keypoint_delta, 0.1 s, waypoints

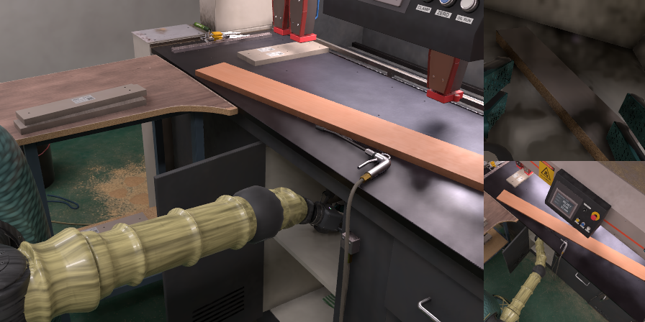R 342 964 1408, 85 42 31, 36 -5 -93, 98. Camera 1005, 0 47 88, 100 0 0

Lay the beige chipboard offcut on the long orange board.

R471502508499501497496504505
